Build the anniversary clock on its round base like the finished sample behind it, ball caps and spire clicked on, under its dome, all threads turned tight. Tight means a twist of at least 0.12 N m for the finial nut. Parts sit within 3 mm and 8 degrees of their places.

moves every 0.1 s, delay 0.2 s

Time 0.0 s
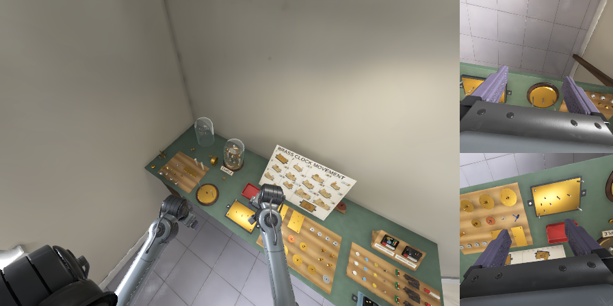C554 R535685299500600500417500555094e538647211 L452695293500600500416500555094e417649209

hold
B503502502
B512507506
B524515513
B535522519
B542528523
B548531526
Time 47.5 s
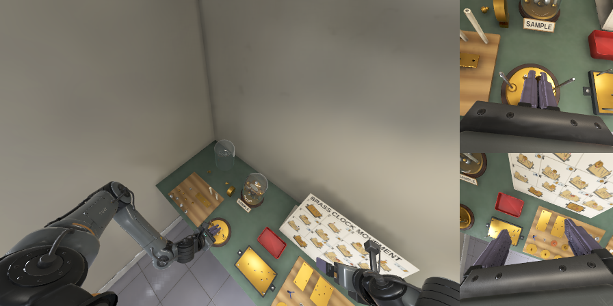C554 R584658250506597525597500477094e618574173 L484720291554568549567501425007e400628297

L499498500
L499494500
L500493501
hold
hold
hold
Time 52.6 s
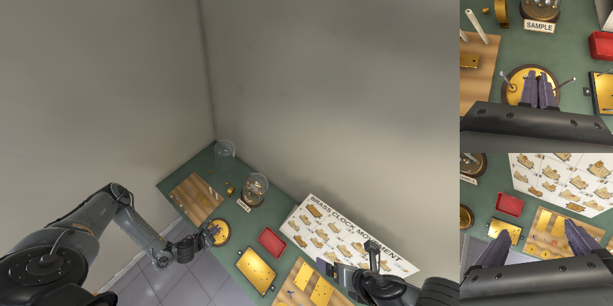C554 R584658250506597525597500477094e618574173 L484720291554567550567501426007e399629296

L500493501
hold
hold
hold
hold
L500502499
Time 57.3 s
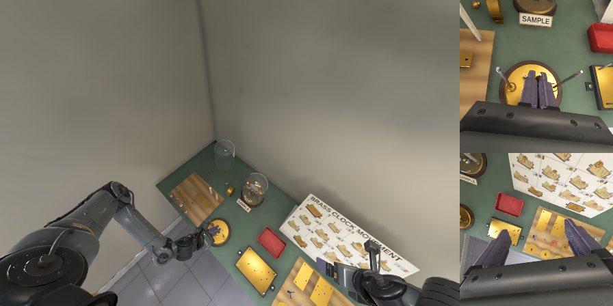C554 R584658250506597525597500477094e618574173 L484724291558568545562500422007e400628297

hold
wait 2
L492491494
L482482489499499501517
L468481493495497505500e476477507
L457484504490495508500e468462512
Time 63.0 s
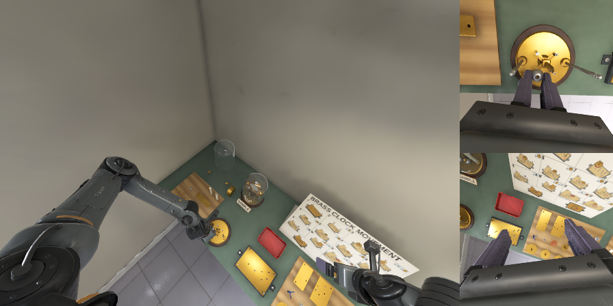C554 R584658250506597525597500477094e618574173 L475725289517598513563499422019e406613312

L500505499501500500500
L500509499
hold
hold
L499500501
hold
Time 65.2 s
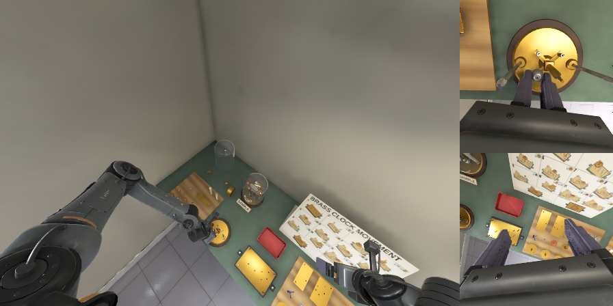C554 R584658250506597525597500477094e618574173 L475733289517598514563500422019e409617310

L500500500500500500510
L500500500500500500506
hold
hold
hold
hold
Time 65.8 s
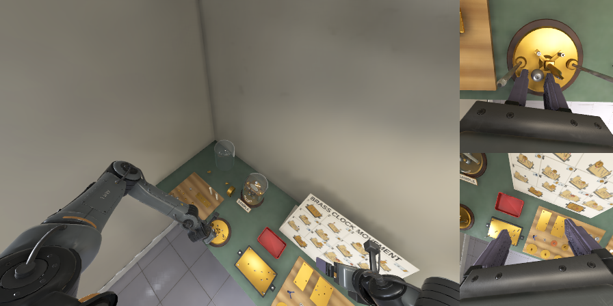C554 R584658250506597525597500477094e618574173 L475733289517598514563500422029e409617310

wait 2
L498488498
L494477499499499501509
L483474509496496503500e484479507
L473476520493493504500e478474507
L464483532491491505500e475473504
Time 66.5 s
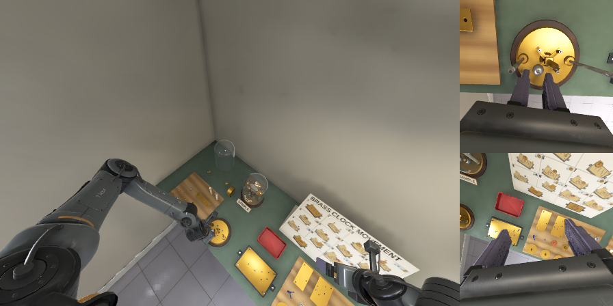C554 R584658250506597525597500477094e618574173 L473727289516598513564500423025e406614311

L457492538491491506500
L456497541491491507500
L456501541491490507500
L457504541492490507500
L457507541492491508500
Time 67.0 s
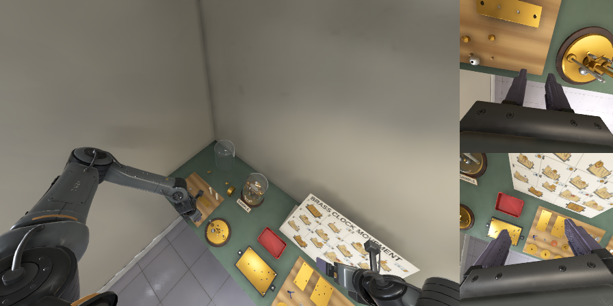C554 R584658250506597525597500477094e618574173 L454720305505600500575496434034e394601313

L459512539492491508500
L463517533493491508500
L474520519495493506500
L487519507497496504500
L496512502
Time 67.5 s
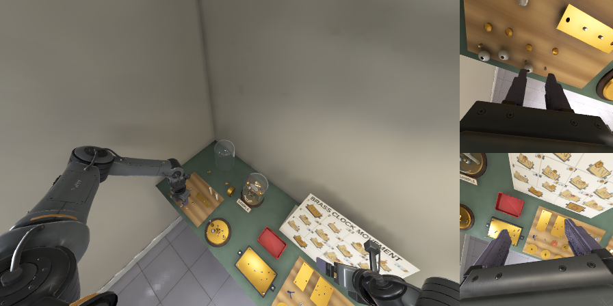C554 R584658250506597525597500477094e618574173 L430727328492598483587499450034e395600314

hold
L500500500
hold
L500502499
L499510498e506504501
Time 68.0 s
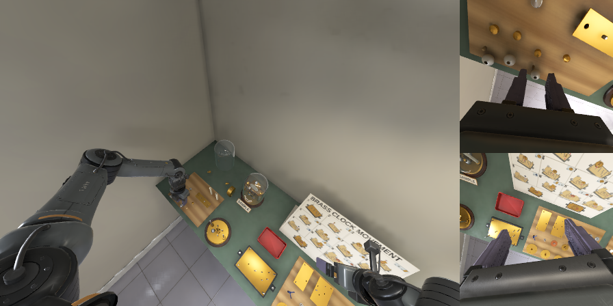C554 R584658250506597525597500477094e618574173 L428731329490598481588500452034e399604314

L498519496
L498518496
L498514496
L498507499
hold
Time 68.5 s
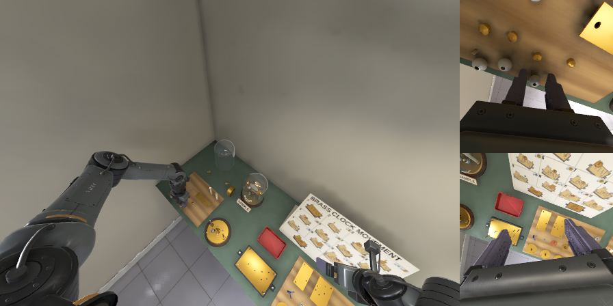C554 R584658250506597525597500477094e618574173 L428738327490598481588500452034e402607314

hold
L500500500499500500466
hold
L501500500500500500500
hold
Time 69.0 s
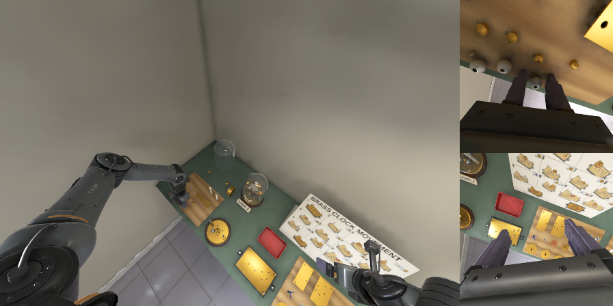C554 R584658250506597525597500477094e618574173 L427739327490598481588500452034e403609313

hold
L500500500
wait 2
L500489500
L502477499
L514468494500502500500
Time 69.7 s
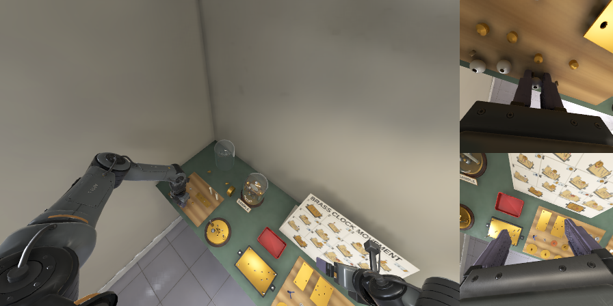C554 R584658250506597525597500477094e618574173 L427739327490598481588500452019e403609313

L527464486500505500500
L539464480500506500500
L545466477500506500500
L550470474500506500500
L552473473500506500500e527498511
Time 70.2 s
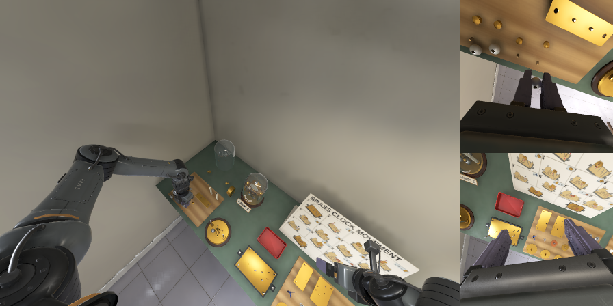C554 R584658250506597525597500477094e618574173 L438722321489598483585500447019e398600315

L552476473499506500500
L554479473499506500500
L554487472500506500500
L553497472500507500500
L540515479500506500500
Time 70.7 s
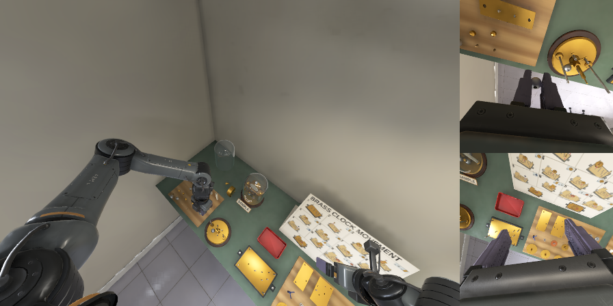C554 R584658251506597525597500477094e618574173 L466708307487598484578500438019e413600320

L524531488500504500500
L509534494
L502529499
L499523501
L499518500
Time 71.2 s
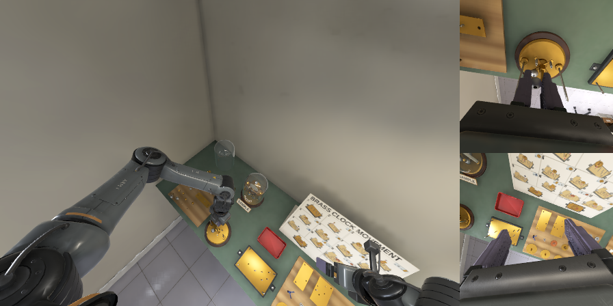C554 R584658250506597525597500477094e618574173 L484717297486598485572500431019e433609318

L500510500
hold
hold
hold
hold
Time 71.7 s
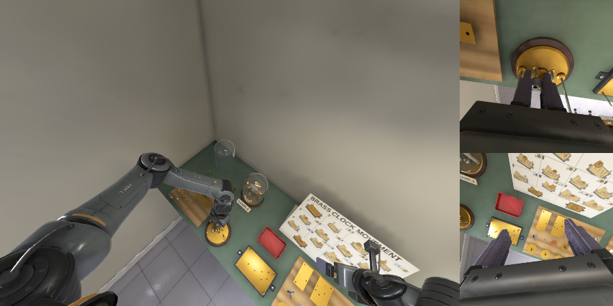C554 R584658250506597525597500477094e618574173 L484725297486598485572500431019e435613316

L500504500500500499500
L499508500
hold
L500502500
hold
hold
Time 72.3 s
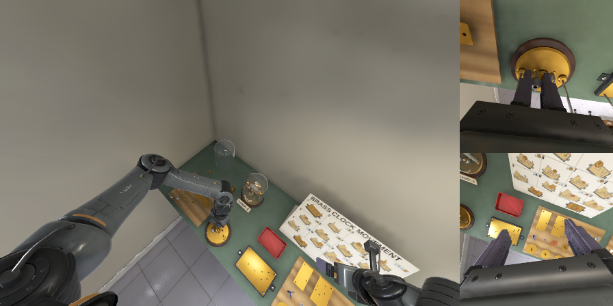C554 R584658250506597525597500477094e618574173 L483727297487598485572499431019e435614315

L501500500
L501501500
L501503499
L500504499
L500503500
L500504500
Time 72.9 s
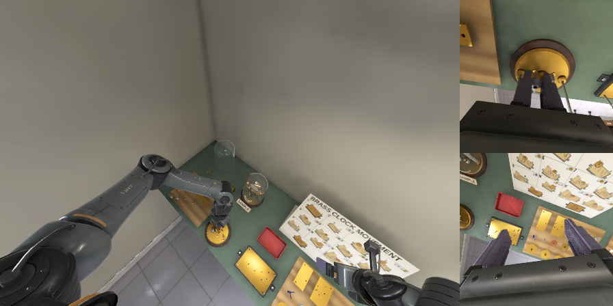C554 R584658250506597525597500477094e618574173 L484728297487598485572499431019e435615315

hold
hold
L500496500
L500489500e497492505
L499490500
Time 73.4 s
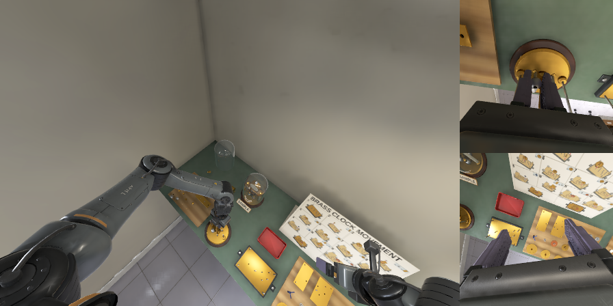C554 R584658251506597525597500477094e618574173 L484728297486598485572499431019e436615315

L500496500
hold
hold
hold
L500504501
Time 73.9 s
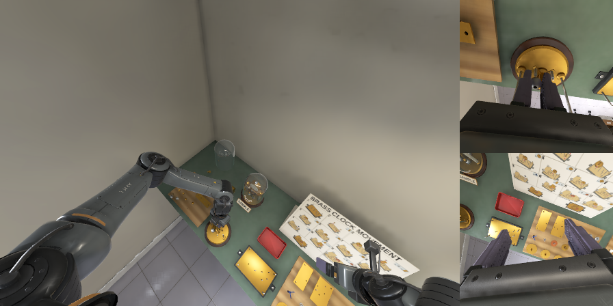C554 R584658250506597525597500477094e618574173 L484725297487598485572499431019e435613316

L500507501
L500505500
hold
hold
L500501500
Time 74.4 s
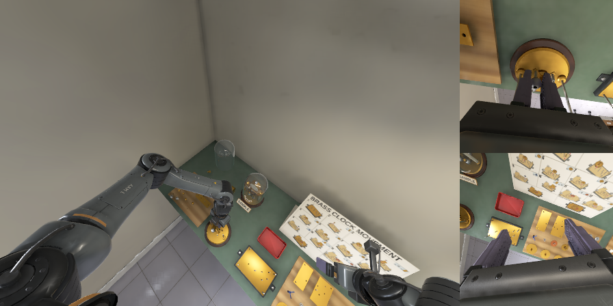C554 R584658250506597525597500477094e618574173 L484727297487598485572499431019e435614316

L500502500
L500502500
L500503500
L500503500
L500503499
hold
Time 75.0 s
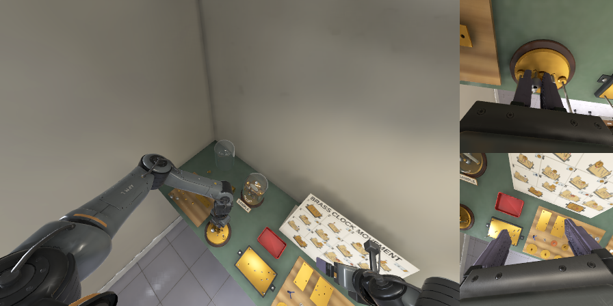C554 R584658250506597525597500477094e618574173 L484728297487598485572499431019e436614315

L500503499
hold
hold
L500496499
L500489499
L500490500
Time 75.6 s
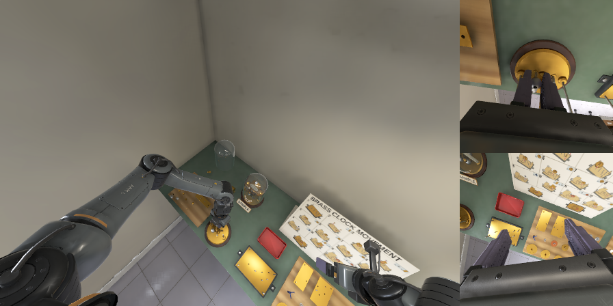C554 R584658251506597525597500477094e618574173 L484728297487598485572499431019e436614315

hold
hold
hold
hold
L500504501
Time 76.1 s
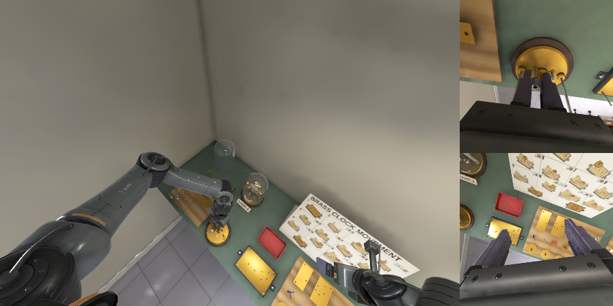C554 R584658250506597525597500477094e618574173 L484725297487598485572499431019e435613316

L500508501
L500506500
hold
L500500500
hold
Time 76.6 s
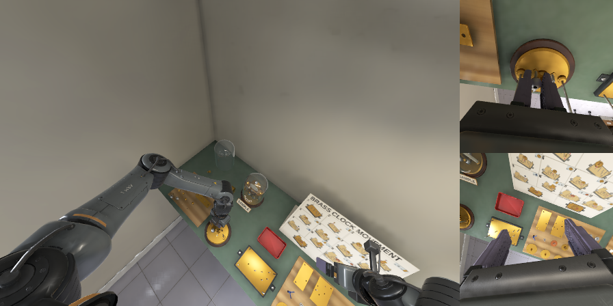C554 R584658250506597525597500477094e618574173 L484727297487598485572499431019e435614316

hold
L500501500
hold
L500502499
L500502499
L500503500
L500503500
hold
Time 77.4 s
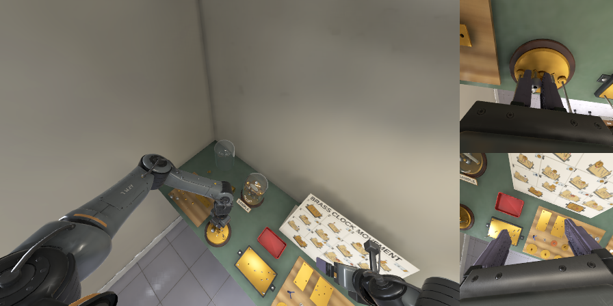C554 R584658250506597525597500477094e618574173 L484728297487598485572499431019e436614315

hold
hold
L500508500
L500514500
L500510500
